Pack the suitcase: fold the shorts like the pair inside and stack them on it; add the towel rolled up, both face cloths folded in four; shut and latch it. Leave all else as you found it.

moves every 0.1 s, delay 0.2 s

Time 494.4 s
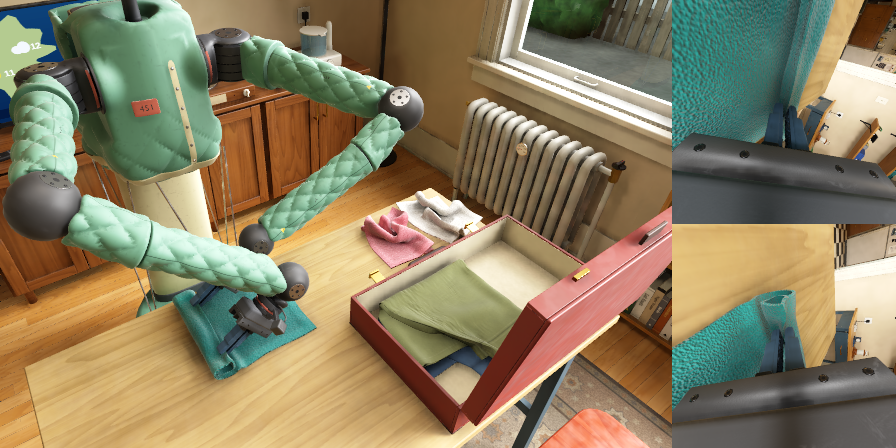C539 R442728415431555453454416470005e384626411 L419729450431555453454416470006e548643539

L500502499
hold
hold
hold
R500502498 L500502498
R499502497 L499502497
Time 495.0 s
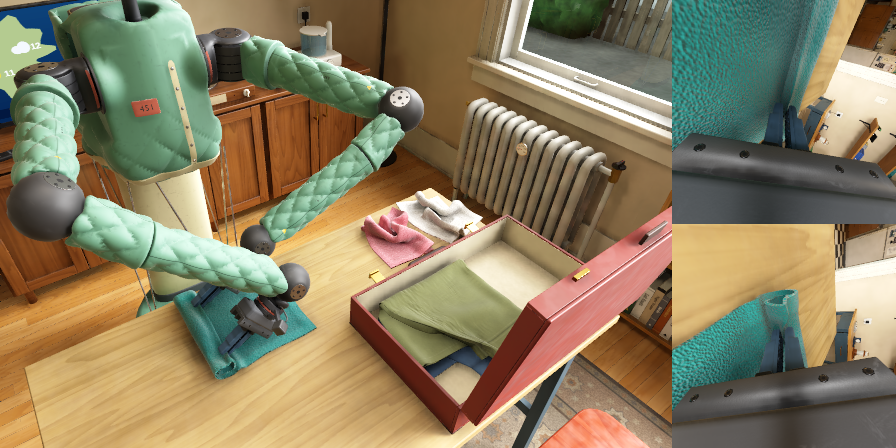C539 R442729415431555453454416470005e384626411 L419729450430555453455416469006e548643539

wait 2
R500502499 L500502499
hold
R500501499500500500523 L499501498500500500523
R499499499500501501500 L498499498
R497498498 L498497497
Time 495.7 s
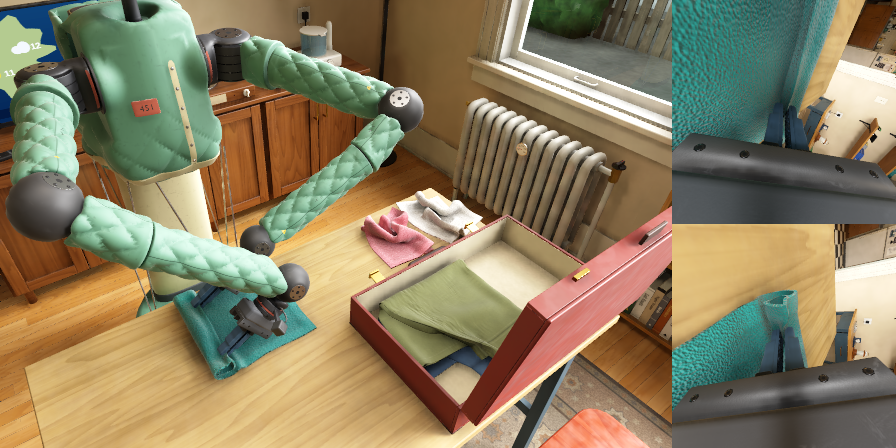C539 R442729415431555453454416470005e384626411 L419729449430555453455416470006e548643539

R497497497 L497496496
R497498497 L498498497
R498499498 L498498498
R500500499
L501501500
